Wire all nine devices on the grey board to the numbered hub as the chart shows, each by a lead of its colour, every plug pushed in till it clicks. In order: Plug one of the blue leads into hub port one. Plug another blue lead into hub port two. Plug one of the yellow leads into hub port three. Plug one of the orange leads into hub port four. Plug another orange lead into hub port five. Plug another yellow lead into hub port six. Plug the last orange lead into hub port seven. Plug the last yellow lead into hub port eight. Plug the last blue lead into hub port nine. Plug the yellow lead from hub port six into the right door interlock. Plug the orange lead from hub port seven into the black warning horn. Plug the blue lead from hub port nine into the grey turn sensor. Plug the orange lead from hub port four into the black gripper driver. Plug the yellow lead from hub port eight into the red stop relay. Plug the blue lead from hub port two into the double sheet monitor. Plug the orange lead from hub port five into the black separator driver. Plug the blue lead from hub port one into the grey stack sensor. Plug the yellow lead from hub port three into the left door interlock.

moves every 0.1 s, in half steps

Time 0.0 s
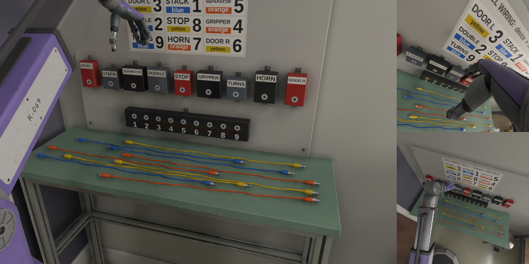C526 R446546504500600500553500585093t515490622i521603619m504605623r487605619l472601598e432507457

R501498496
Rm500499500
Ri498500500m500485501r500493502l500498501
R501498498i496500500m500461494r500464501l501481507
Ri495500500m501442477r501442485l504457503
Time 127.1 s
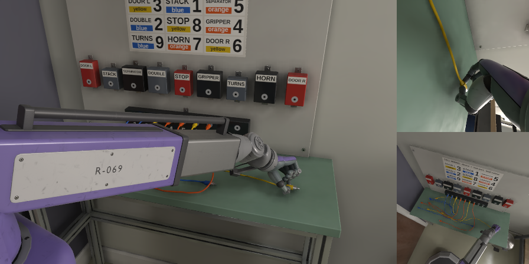C526 R565642449554580474543500590000t518536604i519560604m507532571r492528564l483531557e516592417

R393498549t501505497i501496498
R393498549t501506497i501494497
R396498548500498500500t500507496i501493496
R411498540500488500500t500508496i501492496
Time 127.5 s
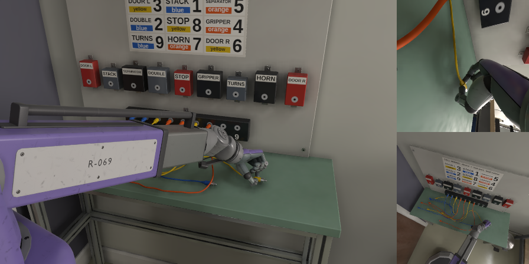C526 R544642459555580475542500591000t518536604i519560604m507532570r492528564l483531557e497591425

R428494529501474503500t501509495i502491495
R450478516501464503500t501510495
R464462506501460503500t502511494i502490495
R475452498501460503500
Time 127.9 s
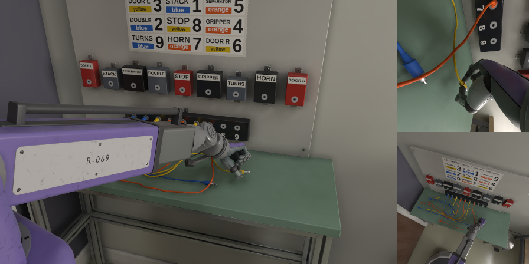C526 R533637463559580489518500598000t518536604i521559604m507532570r492528564l483531557e489588422

R481448493501458503500
R484446492501458503500
R486446493501458503500
R486446497503458503500
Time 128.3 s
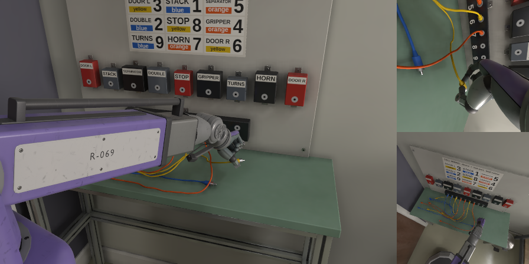C526 R529627463558581506489500599000t518536604i521559604m507532570r492528564l483531557e492578414

R484448503503458503500
R483450513504458501500
R481456523502458501500
R482466534501458503500
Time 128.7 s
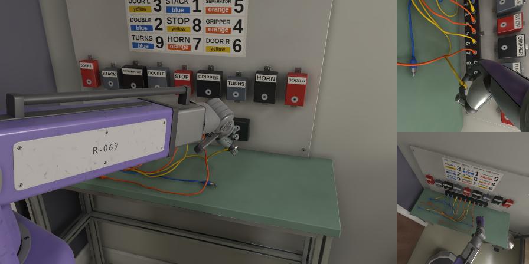C526 R525618467553581523461499592000t518536604i521559604m507532570r492528564l483531557e496571411

R483476543503458503500
R484486550503458503500
R486496550501458503500
R488500551501458503500
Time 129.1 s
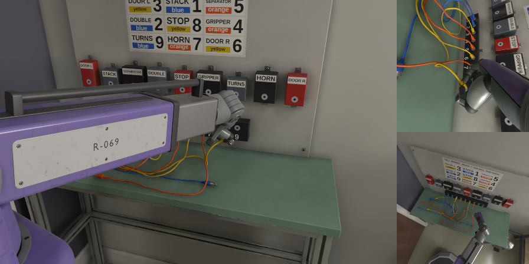C526 R520616478543582538436498577000t518536604i521559604m507532570r492528564l483531557e503569419

R490502552503458503500
R492504552503458503500
R494506551503458503500
R498506552502458501500
